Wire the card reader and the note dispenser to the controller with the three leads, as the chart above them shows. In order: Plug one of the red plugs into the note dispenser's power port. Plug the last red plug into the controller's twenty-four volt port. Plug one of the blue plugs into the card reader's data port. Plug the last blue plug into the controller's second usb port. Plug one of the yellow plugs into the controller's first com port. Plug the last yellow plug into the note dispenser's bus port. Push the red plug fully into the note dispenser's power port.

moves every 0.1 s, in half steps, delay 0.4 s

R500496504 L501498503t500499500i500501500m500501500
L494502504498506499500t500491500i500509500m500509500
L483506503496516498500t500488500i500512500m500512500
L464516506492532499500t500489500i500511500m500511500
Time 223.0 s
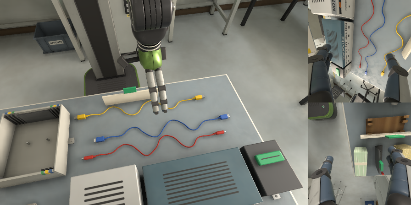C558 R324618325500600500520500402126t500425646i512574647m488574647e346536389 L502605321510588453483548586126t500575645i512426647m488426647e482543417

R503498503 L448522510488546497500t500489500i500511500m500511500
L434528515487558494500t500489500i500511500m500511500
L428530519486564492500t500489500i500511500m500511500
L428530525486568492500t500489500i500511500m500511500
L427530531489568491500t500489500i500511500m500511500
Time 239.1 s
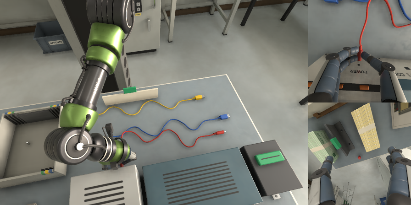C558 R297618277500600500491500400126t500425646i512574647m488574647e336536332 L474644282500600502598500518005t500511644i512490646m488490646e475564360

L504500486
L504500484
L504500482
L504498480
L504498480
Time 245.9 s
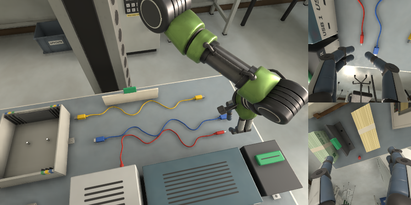C558 R298618277500600500491500400126t500425646i512574647m488574647e336536332 L568636312505600495484505599025t500521646i512479647m488479646e508559357

B504499502
hold
hold
hold
hold
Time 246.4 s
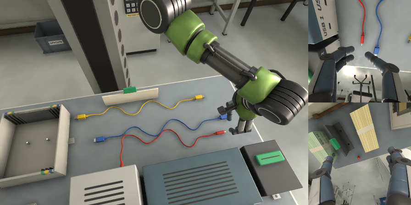C558 R298617276500600500491500400126t500425646i512574647m488574647e336536331 L568636311505600495484505599025t500521646i512479647m488479646e508559356

hold
hold
hold
hold
hold
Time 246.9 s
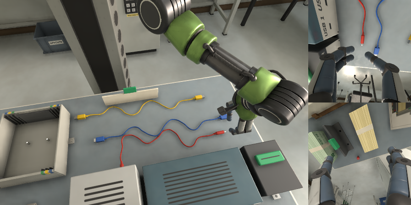C558 R298617276500600500491500400126t500425646i512574647m488574647e336536330 L568636312505600495484505599025t500521646i512479647m488479646e508559356

hold
L493518505502498502500t500502500i500499500m500499500
L487536504505496505500t500505500i500496500m500496500
L481550504507494507500
L483548504507494507500
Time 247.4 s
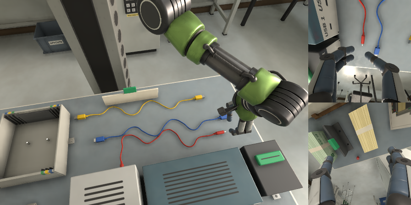C558 R298618275500600500491500400126t500425646i512574647m488574647e336536330 L568636311505600495484505599025t500521646i512479647m488479646e508559356

L487534504503496506500i500498500
hold
hold
hold
L500498502
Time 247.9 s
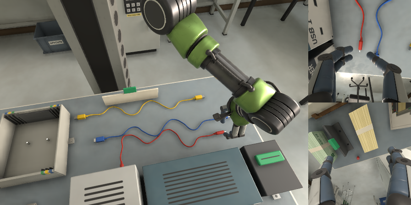C558 R298618275500600500491500400126t500425646i512574647m488574647e336536330 L565644312501600500481501598033t500526646i512476647m488476646e510558352

hold
hold
hold
hold
hold
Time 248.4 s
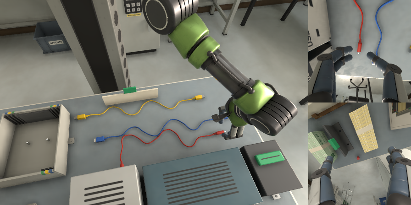C558 R298618276500600500491500400126t500425646i512574647m488574647e336536330 L565645312500600500480500598034t500526646i512475647m488476646e511557352

hold
hold
L499498504
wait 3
L498510502t500496500i500505500m500504500
L496524501t500495500
L496538501t500495500i500506500m500504500
L496544503500502498500t500499500i500501500m500501500
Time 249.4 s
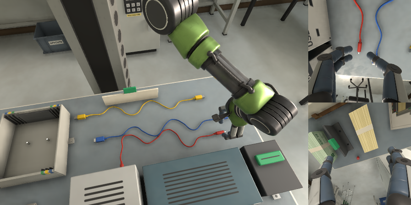C558 R298618275500600500491500400126t500425646i512574647m488574647e336536330 L565645312500600500480500598034t500526646i512475647m488476646e511557352

L498542502t500494498i500505498m500505499
L498534502t500498500i500501500m500502500
L498520502500500500500t500494498i500505499m500503499
Lt500490497i500508498m500507498
Lt500501501i500499501m500500501
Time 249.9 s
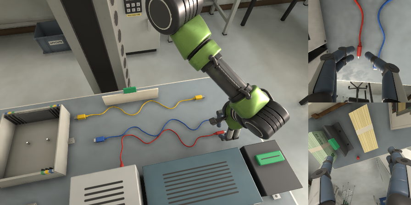C558 R298618275500600500491500400126t500425646i512574647m488574647e336536330 L564652312500600500481500598025t500521646i512480647m488479646e513555350

hold
Lt500507502i500494502
Lt500505501i500495501m500497501
Lt500504501i500495501m500497501
Lt500504501
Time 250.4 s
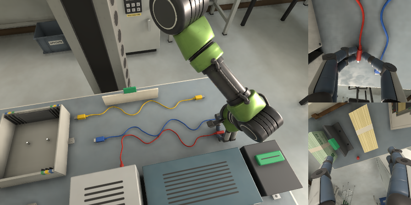C558 R298618275500600500491500400126t500425646i512574647m488574647e336536330 L564655312500600500481500598012t500514644i512486645m488485645e516553347

Lm500497501
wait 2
Lt500496500i500504500m500504500
Lm500505500
Li500505500
Lt500495500i500505500m500505500
Li500505500m500505500
Lt500496500i500505500m500505500
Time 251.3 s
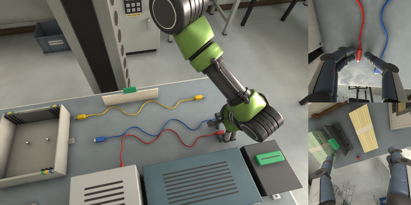C558 R298618275500600500491500400126t500425646i512574647m488574647e336536330 L564655312500600500481500598021t500520645i512481647m488482647e515553347

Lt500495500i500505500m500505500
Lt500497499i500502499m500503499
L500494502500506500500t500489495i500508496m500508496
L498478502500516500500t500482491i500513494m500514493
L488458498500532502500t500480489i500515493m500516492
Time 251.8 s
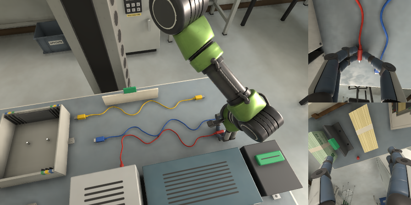C558 R298618275500600500491500400126t500425646i512574647m488574647e336536330 L564655312501600500481500598009t500514646i512488647m488489647e515553347

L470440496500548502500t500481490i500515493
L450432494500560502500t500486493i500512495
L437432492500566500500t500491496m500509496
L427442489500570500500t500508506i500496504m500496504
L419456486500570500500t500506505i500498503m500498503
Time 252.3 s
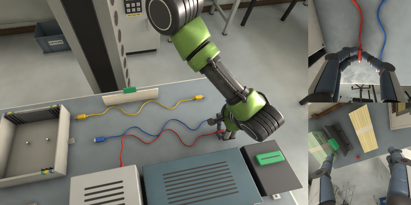C558 R298617275500600500491500400126t500425646i512574647m488574647e336536330 L563651312500600500493500600000t500503640i512496643m488497643e509558352

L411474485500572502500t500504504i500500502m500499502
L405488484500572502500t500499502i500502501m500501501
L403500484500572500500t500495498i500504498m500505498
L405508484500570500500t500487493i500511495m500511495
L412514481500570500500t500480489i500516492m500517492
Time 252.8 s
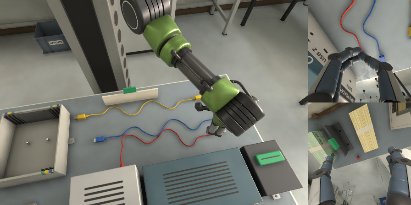C558 R298618275500600500491500400126t500425646i512574647m488574647e336536330 L548638309500600500542500591000t500507644i512494646m488495646e492565364

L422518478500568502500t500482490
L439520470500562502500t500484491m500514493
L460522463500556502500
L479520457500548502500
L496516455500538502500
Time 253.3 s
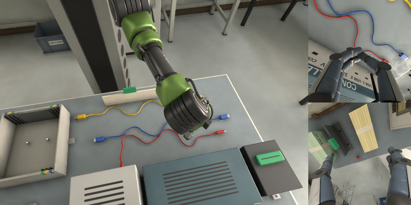C558 R298618275500600500491500400126t500425646i512574647m488574647e336536330 L530639305500600501580499561000t500503643i512498645m488498645e484567373

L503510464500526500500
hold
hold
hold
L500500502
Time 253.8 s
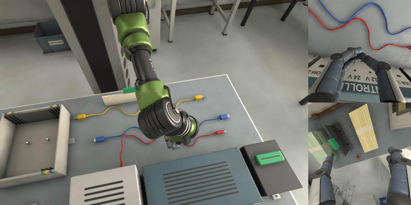C558 R298618275500600500491500400126t500425646i512574647m488574647e336536330 L521643297499600502597500523000t500502643i512499645m488499645e483567373

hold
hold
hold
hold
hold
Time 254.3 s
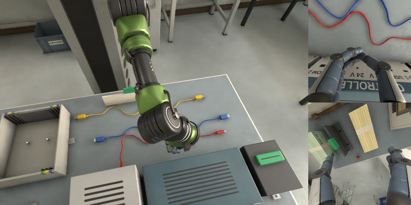C558 R298618275500600500491500400126t500425646i512574647m488574647e336536330 L521644294500600502598500518000t500502643i512499645m488499645e483567371

L503486504500490500500t500488493i500510495m500510494
L505474505500478500500t500502499i500497499m500497499
L519464509498462500500t500518502i500483501m500483501
L532464514498450502500t500522502i500479501m500483501
L552474523500440502500t500520503i500480502m500480502
L565486529500434500500t500511501
L573496532500432500500
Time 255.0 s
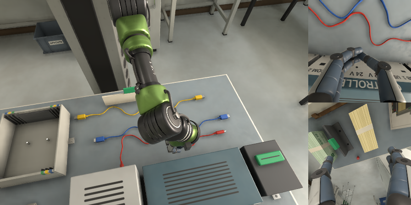C558 R298618275500600500491500400126t500425646i512574647m488574647e336536330 L521641294500600502597500525000t500504643i512497645m488497645e484567370

L577500532500432500500
L576500534500432500500
L576500534502432498500
L576498534500432498500
L577500532500432498500
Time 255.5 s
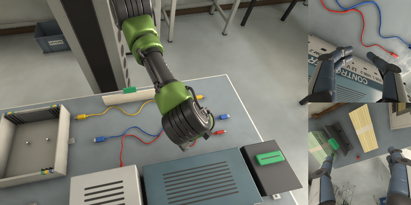C558 R298618275500600500491500400126t500425646i512574647m488574647e336536330 L532637299499600501578501562033t500526646i512476647m488476647e487566366

L575504532500432500500
L571510531500432500500
L563522528502434500500
L553534525502438498500
L540534517500450498500
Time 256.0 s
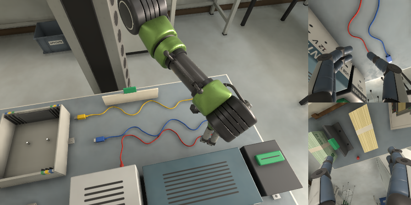C558 R298618275500600500491500400126t500425646i512574647m488574647e336536330 L549638306499600500537501593034t500526646i512475647m488475647e496564360

L528528514500464498500
L515516508500480500500
hold
hold
hold
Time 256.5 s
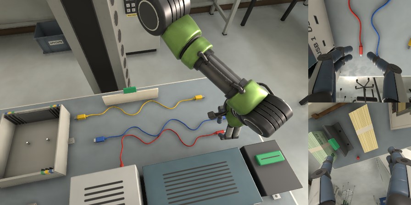C558 R298618275500600500491500400126t500425646i512574647m488574647e336536330 L562643311499600500489500599034t500526646i512475647m488475647e508559353

hold
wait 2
L499510504t500495500i500505500m500506500
L499522506
L499538506t500495500i500505500
L499544506498498498500t500498499i500502499m500502499
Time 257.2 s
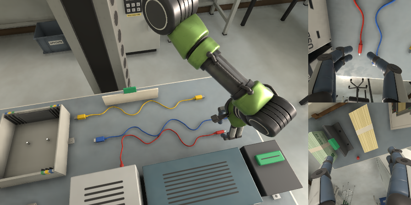C558 R298618275500600500491500400126t500425646i512574647m488574647e336536330 L564645312499600500481500598034t500526646i512475647m488475647e511557351

L500542502t500491497i500507498m500507498
L500532502t500497499i500502499m500503499
L500518502500500500500t500493498i500506499m500506499
Lt500503502i500498501m500497501
hold
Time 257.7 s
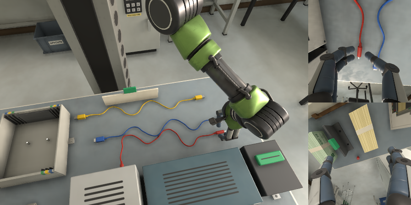C558 R298618275500600500491500400126t500425646i512574647m488574647e336536330 L564653312500600500480500598021t500520645i512481646m488482646e514555349

hold
Lt500504501m500496501
Lt500504501
hold
hold
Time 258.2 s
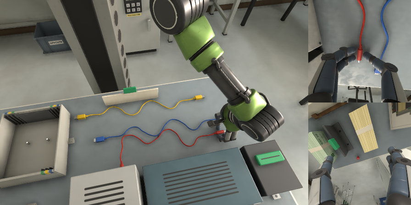C558 R298618275500600500491500400126t500425646i512574647m488574647e336536330 L564655312500600500480500598018t500517645i512482646m488482646e516553347

Lt500498501i500503501m500503501
Lt500497500i500504500m500504500
Lt500496500i500505500m500505500
Lt500495500i500506500m500506500
Lm500505500
Lt500496500i500505500m500505500
Lt500500501i500506500m500506500
Lt500496499i500503499m500503499
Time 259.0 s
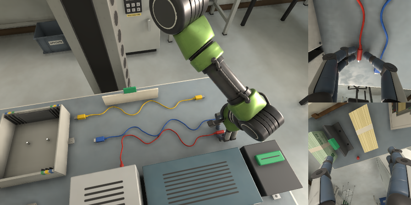C558 R298618275500600500491500400126t500425646i512574647m488574647e336536330 L564655312500600500480500598015t500517645i512485647m488484647e516554347

L498500502500502500500t500488495i500508496m500509496
L498488502500512500500t500480490i500513493m500513493
L494468501500524500500t500479489i500515493m500515493
L480448497500540502500t500479490i500516493m500516493
L460434495500554502500t500481491
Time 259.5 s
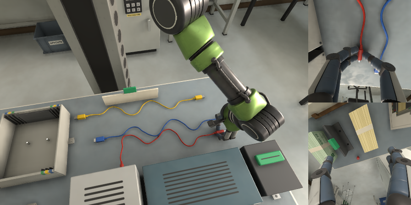C558 R298618275500600500491500400126t500425646i512574647m488574647e336536330 L564655312500600500480500598008t500514646i512490647m488489647e515554347

L442432493500564500500
L431434491500570500500
L421450488500572500500
L413464485500572502500
L407482484502572502500
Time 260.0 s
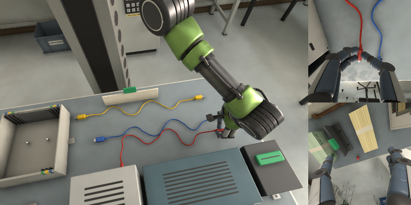C558 R298617275500600500491500400126t500425646i512574647m488574647e336536330 L561648311499600500501500600005t500512644i512490646m488490647e507559353

L404494482500572502500
L403506484500572500500
L408512482500570500500
L416516479500568500500
L429518475500566502500
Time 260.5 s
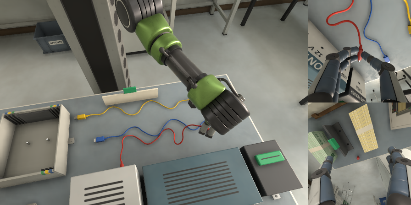C558 R298618275500600500491500400126t500425646i512574647m488574647e336536330 L544638308499600500552500586005t500512644i512490646m488490647e491565365

L450520467500560502500
L469520458500554502500
L488520456500542500500
L499516460500532500500
L503508474498520500500
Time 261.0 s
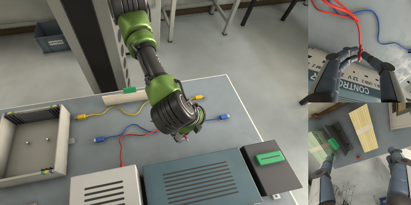C558 R298618276500600500491500400126t500425646i512574647m488574647e336536330 L523641303500600502590500543005t500512644i512490646m488490647e482567375

hold
L500500498
hold
hold
hold
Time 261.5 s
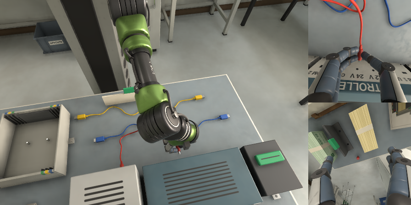C558 R298618275500600500491500400126t500425646i512574647m488574647e336536330 L521644295500600503598500518005t500512644i512490646m488490647e483567372

hold
hold
L502498496
L503498490
L504498484500498502500
L502500482
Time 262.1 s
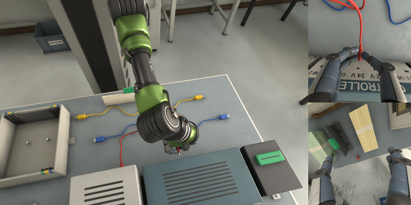C558 R298618275500600500491500400126t500425646i512574647m488574647e336536330 L521644294500600502599500517005t500512644i512490646m488490647e483567372

L504500482
L504500482
L504498482
L504498484
L504500486
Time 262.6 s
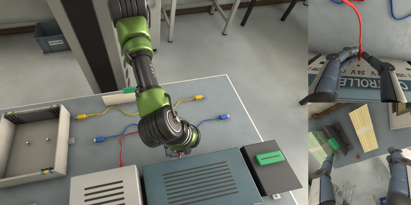C558 R298618275500600500491500400126t500425646i512574647m488574647e336536330 L521644291499600502598501518005t500512644i512490646m488490647e484566368

L504500486i500510495
L504500488t500490495i500510496m500510496
L504500486
L504500484
L505498480t500489495i500510495m500510495
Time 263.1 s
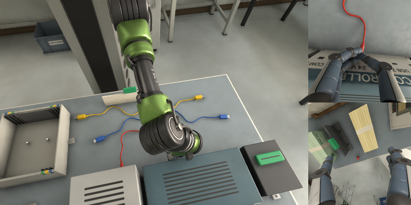C558 R298618275500600500491500400126t500425646i512574647m488574647e336536330 L522644287499600502598501518000t500502641i512497644m488497644e485566364

L505498480502498500500
Li500510495m500510495
Lt500489494i500511495
Lm500511495
hold
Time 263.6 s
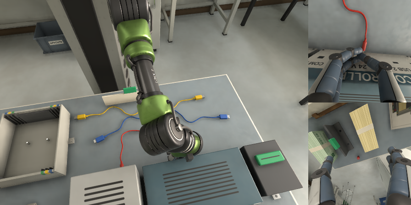C558 R297617276500600500491500400126t500425646i512574647m488574647e336536330 L522644287499600501599501517000t500502641i512498644m488498644e485566364

Lt500488494
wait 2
L503498490
L502498498i500512494m500511494
L501498506
L500498514
L497498520
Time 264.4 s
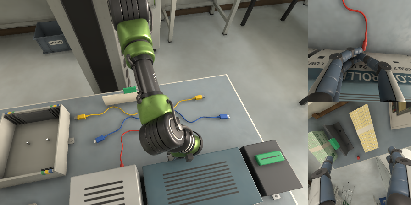C558 R297617276500600500491500400126t500425646i512574647m488574647e336535330 L522644287499600501599501516000t500502641i512498645m488498645e485566364

L497498524
L497498520
L500498514
hold
hold
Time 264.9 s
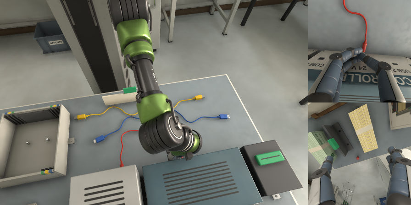C558 R298618275500600501491501400126t500425646i512574647m488574647e336536330 L521644288499600502598501517000t500502642i512498644m488498645e484566366

hold
hold
hold
hold
hold
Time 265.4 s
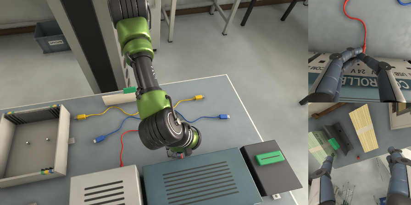C558 R298618276500600500491500400126t500425646i512574647m488574647e336536330 L521644291499600502598501518000t500502642i512498644m488498645e484566368

L507502505498498500500t500491495i500508496m500508496
L513504506t500504500i500496499m500496499
L519506509496498498500t500519504i500482502m500482502
L519504509496498498500t500524504i500478502m500481502
Lm500481502
hold
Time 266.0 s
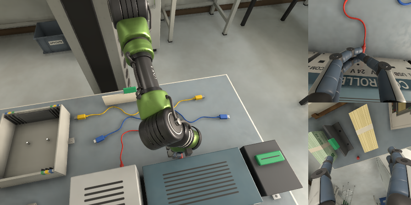C558 R298618276500600500491500400126t500425646i512574647m488574647e336536330 L522644291499600502598501518000t500502642i512498645m488498645e484566368

hold
Lm500498500
hold
hold
hold
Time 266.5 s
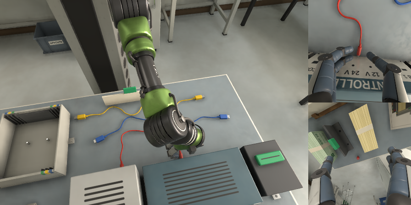C558 R298618275500600500491500400126t500425646i512574647m488574647e336536330 L525645292500600500598500520033t500526646i512476647m488476646e484566369

L498508498500504500500t500504500i500496500m500496500
L493518493500508500500
L489534489500512500500
L485542488498514502500
L489544491498512502500
L494538497
L500524500500502500500
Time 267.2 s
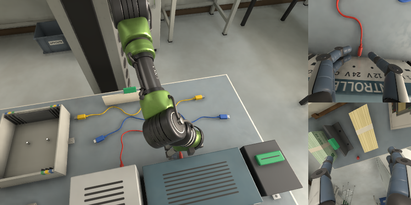C558 R298618275500600500491500400126t500425646i512574647m488574647e336536330 L524648291500600500599500516041t500530646i512472647m488472647e484566367

hold
hold
hold
hold
hold
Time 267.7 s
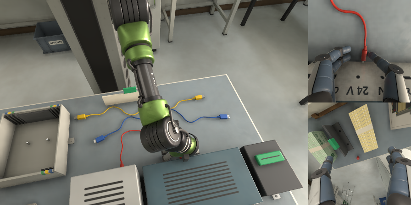C558 R298618275500600500491500400126t500425646i512574647m488574647e336536330 L522655289500600500599500511042t500530645i512471647m488471647e485566365

hold
L502500502t500492500i500508500m500508500
Lt500496500i500502500m500502500
Lt500488497i500509498m500509498
Lt500481493i500515496m500515496
L500498502t500479492i500517495m500517495
Lt500484494i500514496m500514496
Lt500510505i500494503m500496503
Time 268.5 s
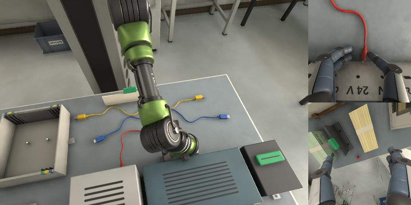C558 R298618275500600500491500400126t500425646i512574647m488574647e336536330 L522655289500600500599500511033t500526645i512475647m488475646e485566365

Lt500509505i500497502m500494503
Lt500508504
Lt500499500i500502500m500500501
Lt500496500i500503500m500502500
Lt500501501i500499501m500499501
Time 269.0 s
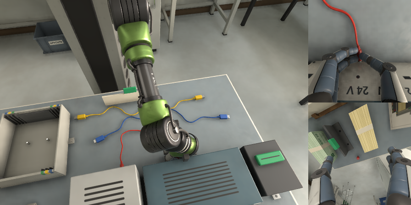C558 R298618276500600500491500400126t500425646i512574647m488574647e336536330 L522655289500600500599500511007t500512642i512486644m488488644e485566365

Lt500496499i500503499m500504499
Lt500497499m500503499
L502498502t500501500i500499500m500499500
Lt500506502i500495501m500494501
Lt500508502i500494502m500493502
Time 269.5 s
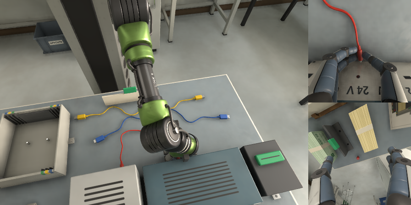C558 R298618275500600500491500400126t500425646i512574647m488574647e336536330 L522655289500600500599500511011t500514644i512486646m488486645e485566365

L500498502500494500500i500495501
L500498500500484500500
L500500500500474500500
L502502500500470500500
L502504500500474500500
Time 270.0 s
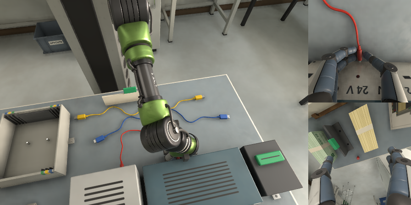C558 R298618275500600500491500400126t500425646i512574647m488574647e336536330 L522655289500600500599500511019t500519645i512482646m488482646e485566365

L502502500500484500500
Lm500499500
hold
hold
hold
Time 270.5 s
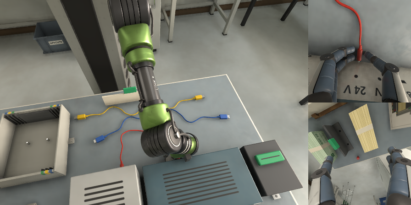C558 R298618275500600500491500400126t500425646i512574647m488574647e336536330 L522655289500600500596500528023t500520645i512480646m488481647e486565361

Lm500499500
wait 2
L499498504500502500500m500499500
L499498504500506500500
L499500504500508500500
L499502504500508500500
L501502504500506500500
hold
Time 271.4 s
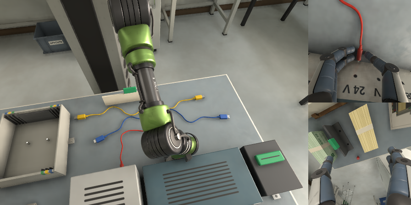C558 R298618275500600500491500400126t500425646i512574647m488574647e336536330 L522655289500600500596500529023t500520645i512480646m488480646e486565361

hold
Lm500501500
hold
hold
Lt500496500i500504500m500505500
